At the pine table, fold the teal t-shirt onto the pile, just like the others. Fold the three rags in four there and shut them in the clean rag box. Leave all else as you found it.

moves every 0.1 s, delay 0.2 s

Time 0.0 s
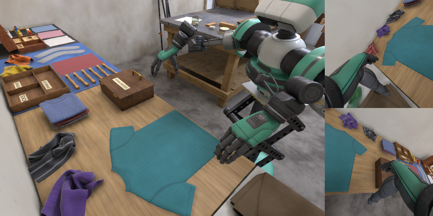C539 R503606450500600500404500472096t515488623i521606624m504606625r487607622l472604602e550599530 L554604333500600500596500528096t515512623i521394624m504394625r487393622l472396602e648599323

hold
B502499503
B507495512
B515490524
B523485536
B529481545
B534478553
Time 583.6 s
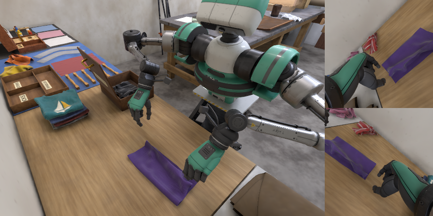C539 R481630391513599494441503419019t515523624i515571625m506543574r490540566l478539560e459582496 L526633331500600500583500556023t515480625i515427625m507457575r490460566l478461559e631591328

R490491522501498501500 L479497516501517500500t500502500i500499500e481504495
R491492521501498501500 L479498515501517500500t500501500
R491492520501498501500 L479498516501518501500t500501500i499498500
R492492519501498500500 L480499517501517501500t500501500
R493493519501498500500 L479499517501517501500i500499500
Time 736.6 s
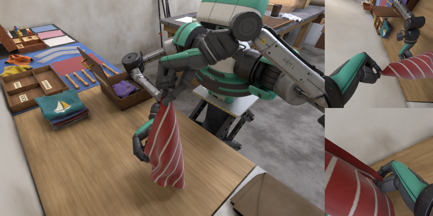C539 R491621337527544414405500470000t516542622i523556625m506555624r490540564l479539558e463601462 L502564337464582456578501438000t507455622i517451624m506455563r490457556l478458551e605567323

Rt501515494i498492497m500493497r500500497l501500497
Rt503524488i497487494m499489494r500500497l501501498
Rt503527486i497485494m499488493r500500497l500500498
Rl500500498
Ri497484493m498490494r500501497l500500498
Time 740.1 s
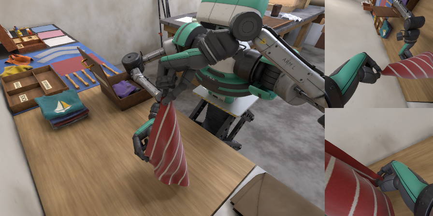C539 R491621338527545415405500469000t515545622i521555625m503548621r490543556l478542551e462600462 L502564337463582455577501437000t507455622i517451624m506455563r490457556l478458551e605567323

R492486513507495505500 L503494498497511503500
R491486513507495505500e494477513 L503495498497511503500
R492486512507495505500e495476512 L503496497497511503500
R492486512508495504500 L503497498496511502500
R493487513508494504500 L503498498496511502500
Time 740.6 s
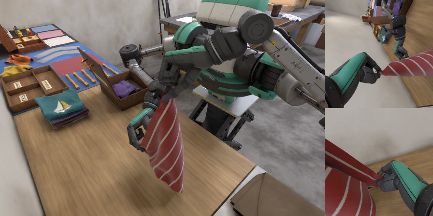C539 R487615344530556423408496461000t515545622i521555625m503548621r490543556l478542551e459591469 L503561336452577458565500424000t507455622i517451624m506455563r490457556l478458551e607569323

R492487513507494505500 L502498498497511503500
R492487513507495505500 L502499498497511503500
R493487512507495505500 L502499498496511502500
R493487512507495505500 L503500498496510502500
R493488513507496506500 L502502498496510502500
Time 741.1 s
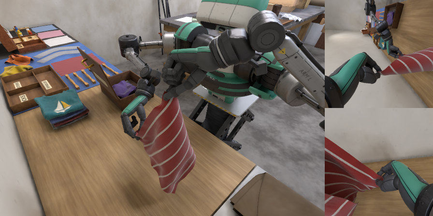C539 R482609351531568434412493452000t515545622i521555625m503548621r490543556l478542551e457581475 L504560335440572464548497413000t507455622i517452624m506455563r490457556l478458551e608572323

R492489514506496506500 L503503498496511502500
R493489514506496506500e501486511 L503505499495511501500
R493489514506496506500 L503506499495511501500
R494488514506496506500 L503506499496511502500e502502500
R494488513506496505500 L503507498496511502500
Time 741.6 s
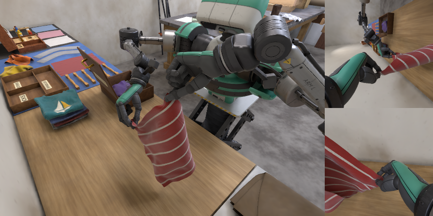C539 R478603358527579444417489445000t514545622i521556625m503548621r490543556l478542551e457574481 L505561334432567471531491405000t507455622i517452624m506455563r490457556l478458551e608574323

R494489512507496506500 L503507498495510502500
R494490511507496506500 L503508499495511501500
R496489510506496506500 L503509499496511501500
R497488509506496506500 L503510498495511501500
R498489508506496507500 L503509498495510502500
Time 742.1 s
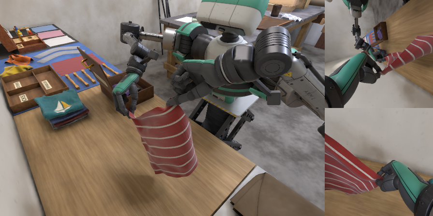C539 R474598365521587456423487438000t514546622i521556625m503548621r490543556l478542551e458569485 L506565334425563480512483402000t507455622i517452624m506455563r490457556l478458551e609576322

R499489507506496508500 L503510498495510501500
R499489506506496508500 L503512498494510501500
R499489506506497508500 L502515499493510501500
R499489506506497508500 L502516499493510500500
R499489505506497508500 L503518498494510500500
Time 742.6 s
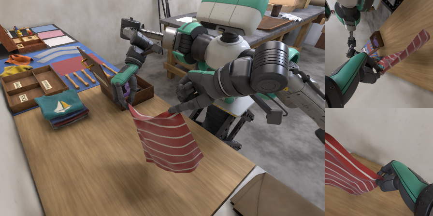C539 R472592370511593466430483431000t514546622i521555625m503548621r490543556l478542551e459565486 L508571333420560489493474404000t507455622i517452624m506455563r490457556l478458551e609579322

R499489504506497508500e502489497 L503519498494510501500
R500489504505497508500e503488497 L503520498494510501500e504504500
R501490503505497508500 L503520498494510500500e503502500
R502492502505497507500 L502516499495508500500
R501493501504498505500 L502512500496506500500
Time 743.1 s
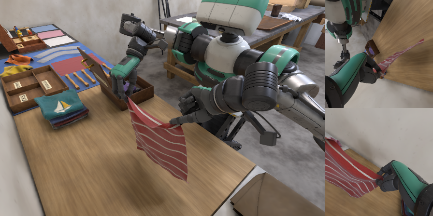C539 R471587373498597476436480426000t514546622i521556625m503548621r490543556l478542551e460559484 L509581333418558497476462410000t507455622i517452624m506455563r490457556l478458551e610582323

L501507500
hold
L500500500
hold
hold
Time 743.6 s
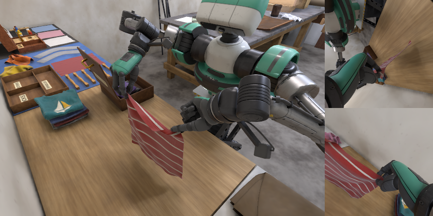C539 R471584373491598481440480423000t514546622i521556625m503548621r490543556l478542551e461557483 L510586332418558501468457415000t507454622i517452624m506455563r490457556l478458551e611583323

hold
hold
hold
hold
hold
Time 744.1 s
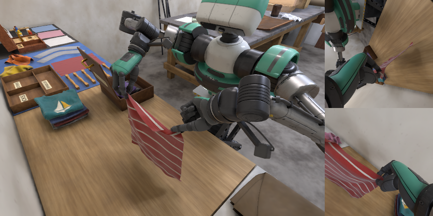C539 R471584373491598481440480423000t514546622i521556625m503548621r490543556l478542551e461557483 L510586332419558501468457415000t507454622i517452624m506455563r490457556l478458551e611583323

hold
hold
hold
hold
hold
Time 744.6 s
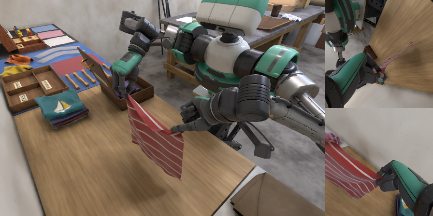C539 R471584373491598481440480423000t514546622i521556625m503548621r490543556l478542551e461557483 L510586332419558501468458415000t507454622i517452624m506455563r490457556l478458551e611583323

hold
hold
hold
hold
R502500502 L502500501500501500500
R504500504501500499500 L504501503501503499500
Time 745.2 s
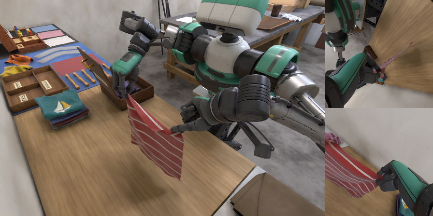C539 R471584373491598481440479423000t514546622i521556625m503548621r490543556l478542551e461557483 L510586332419558501468458415000t507454622i517452624m506455563r490457556l478458551e611583323

R506500507501500498500 L507501505502504497500
R507501508502500498500 L508501506503505496500
R508501509502500498500 L509501506503506496500
R508501508502500498500 L509502506502506496500
R508501508502500498500 L509502506502506496500
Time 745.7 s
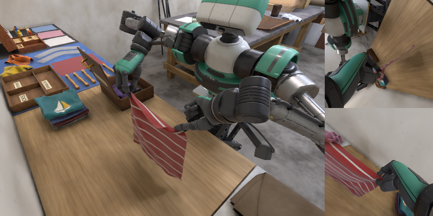C539 R474585376494598483439483422000t514546622i521556625m503548621r490543556l478542551e461557484 L513587335421561509461462416000t507455622i517452624m506455563r490457556l478458551e610583323

R508501509502500497500 L508501507503506495500
R508501509502500497500 L508501507503506495500
R508502508502500498500 L508502506502506496500
R508501508502500498500 L509502506503506496500
R508501508503500498500 L509502506503506496500
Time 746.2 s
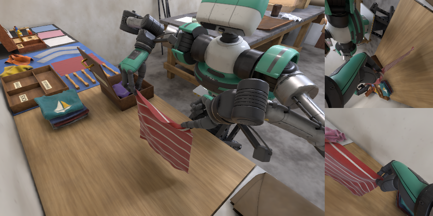C539 R478586381498599486439488422000t514546622i521556625m502548621r490543556l478542551e461557486 L517588339428566520449469419000t507455622i517452624m506455563r490457556l478458551e609584323

R508501509503500497500 L509502506503506496500
R508501508 L508502506502506496500
R506501507501500498500 L507501506502505496500
R505501505 L505501504501503497500
R503500503501500499500 L503501502
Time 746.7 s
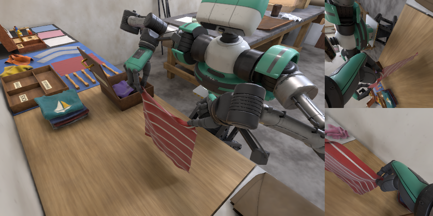C539 R482586385502599490438493422000t514546622i521556625m502548621r490543556l478542551e461557488 L522589342435569531439477424000t507455622i517452624m506455563r490457556l478458551e608585323

hold
hold
hold
hold
hold
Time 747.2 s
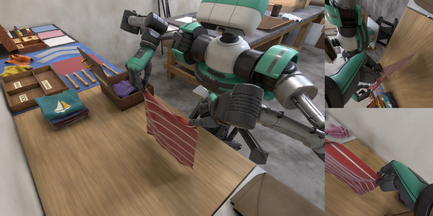C539 R483587387503600491438495422000t514546622i521556625m502548621r490543556l478542551e461557488 L523590343437570533437479425000t507455622i517452624m506455563r490457556l478458551e607585323

hold
hold
hold
hold
hold
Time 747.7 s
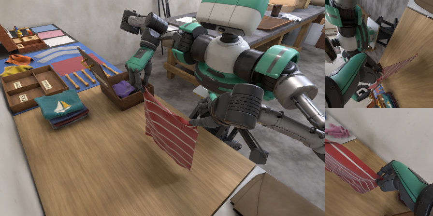C539 R483587387503600491438494422000t514546622i521556625m502548621r490543556l478542551e461557488 L523590343437570533437479425000t507455622i517452624m506455563r490457556l478458551e607585323

hold
hold
hold
hold
hold
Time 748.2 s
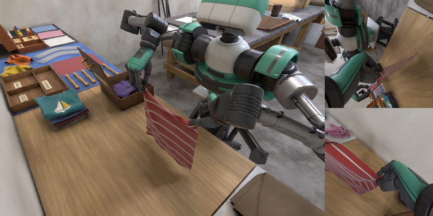C539 R483587387503600491438494422000t514546622i521556625m502548621r490543556l478542551e461557488 L523590343437570533437479425000t507455622i517452624m506455563r490457556l478458551e607585323

hold
hold
hold
hold
hold
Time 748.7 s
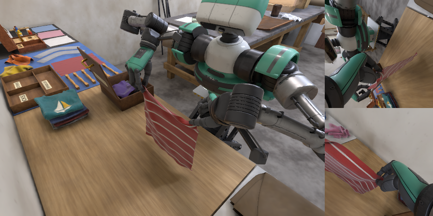C539 R483587387503600491438494422000t514546622i521556625m502548621r490543556l478542551e461557488 L523590343437570533437479425000t507455622i517452624m506455563r490457556l478458551e607585323

hold
hold
hold
hold
hold
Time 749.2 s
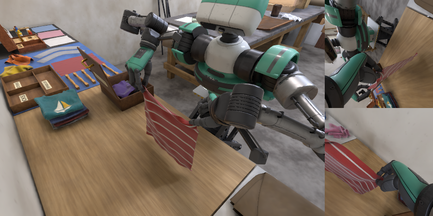C539 R483587387503600491438494422000t514546622i521556625m502548621r490543556l478542551e461557488 L523590343437570533437479425000t507455622i517452624m506455563r490457556l478458551e607585323

hold
R502504501e501498501 L502504502
R503509502501499499500 L504509503
R503513503 L504514503501500499500
R502516502501500499500 L502516501
R497516498501500500500 L497517498500501500500
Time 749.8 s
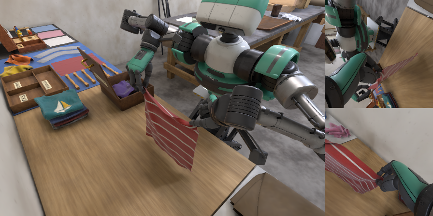C539 R484588387503600491438495421000t514546622i521556625m502548621r490543556l478542551e461557489 L523592344437570533437479425000t507455622i517452624m506455563r490457556l478458551e609585323

R491514493500500501500 L491515493498501502500e499501500
R488512490499500501500 L488512490497500503500
R486509489499500501500 L487508488497500503500
R485506488499500502500 L485506488497500503500
R484505487499500502500 L484505488497500503500
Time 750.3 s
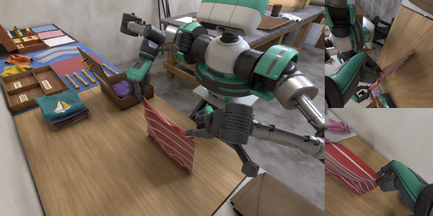C539 R481596385503600492438496421000t514546622i521556625m502548621r490543556l478542551e460561488 L521600342436570532437477426000t507455622i517452624m506455563r490457556l478458551e609587323

R485505487498500501500e500499494 L485505487497500503500
R485505488498500501500e499501496 L486505487497500504500
R486506488e499502493 L486506488497499503500
R487508489499500502500 L487507490498499502500
R488511490499500502500 L488510490498499502500
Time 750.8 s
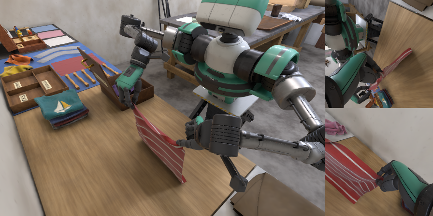C539 R473599378501599490439492421000t514546622i521556625m502548621r490543556l478542551e459562484 L513603335432568529438470427000t507455622i517452624m506455563r490457556l478458551e603588323

R488512491499500502500 L488512490497500502500
R488513491498500502500 L488514490497500502500
R489514491 L488514491498500502500
R489515491499500501500 L489515491498499502500
R489516491499500501500 L490515491497499502500
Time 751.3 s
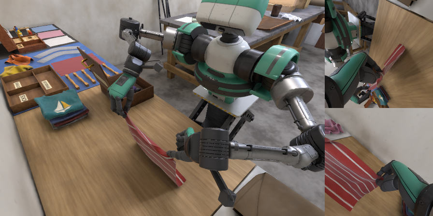C539 R467604372498599488439490421000t514546622i521556625m502548621r490543556l478542551e459564481 L507608329430567526440465428000t507455622i517452624m506455563r490457556l478458551e598590323

R490516491498500502500 L490515491497500502500
R490515492 L490515491498500502500
R490514492 L489515492498499502500
R490515492499500501500 L490515492498499502500e494500501
R490515492 L490515492498500501500
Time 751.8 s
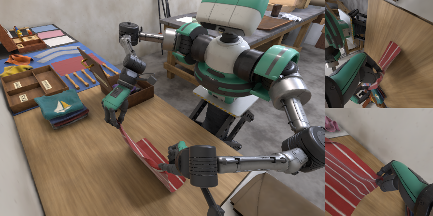C539 R461614366496599486439486422000t514546622i521556625m502548621r490543556l478542551e458569478 L501617324428565523441460430000t507455622i517452624m506455563r490457556l478458551e594592324

R490515492499500501500 L490515492498500501500
R490516492499500501500 L491516492498500502500
R491516493499500501500 L491515492498499502500
R493513495e500503495 L493512494498499501500
R495509496499500501500 L495509496
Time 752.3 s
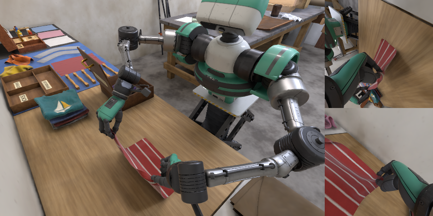C539 R456622362495599484440485422000t514546622i521556625m502548621r490543556l478542551e458572474 L495626319426564521443456431000t507455622i517452624m506455563r490457556l478458551e590594325

R497504498 L498505498499500501500
hold
hold
hold
hold
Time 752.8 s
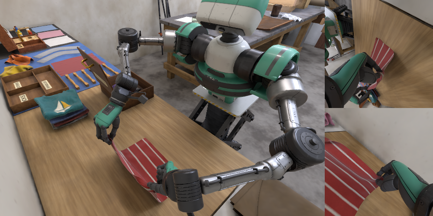C539 R453626360494598483440483422000t514546622i521556625m502548621r490543556l478542551e458574473 L493630317425563519444454431000t507455622i517452624m506455563r490457556l478458551e588595326

hold
R501502501499500502500 L500501501
R501504501497500504500 L501502501
R503505502495500506500 L502504501500500499500
R504506504494501507500 L503505502
R506506506494501508500 L504504504
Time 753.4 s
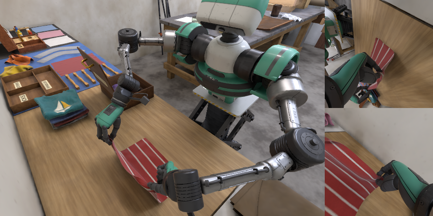C539 R453627360491598480440479423000t514546622i521556625m503548621r490543556l478542551e458575473 L493631317425563519444454431000t507455622i517452624m506455563r490457556l478458551e588595326

R506505506494500508500 L505503505
R508503506494500507500 L507502505501500499500
R509502507494500507500 L508501506
R512500509495500506500 L511498509
R515498512496500504500e500501510 L514497511501501501500
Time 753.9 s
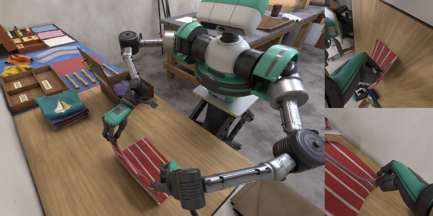C539 R456630362478593469443462427000t514546622i521555625m503548621r490543556l478542551e457579478 L496633319426564519443455431000t507455622i517452624m506455563r490457556l478458551e591596326

R516498514497500503500 L516497512
R517499514498500503500 L516499513
R516501514498500503500 L516501513500500501500e521498498
R516504513498500503500 L515504513500501502500
R515507512498500503500 L515506512
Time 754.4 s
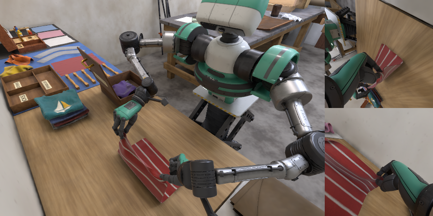C539 R464629369471588463447453429000t514546622i521555625m503548621r490543556l478542551e457581483 L503632326425564520443455431000t507455622i517452624m506455563r490457556l478458551e600598325

R515509512498500503500 L514508512501501501500
R514511511498500503500 L513509511
R513511511498500503500 L512511510500500501500
R512512510498500502500 L511512509
R511514510498500502500 L511513509
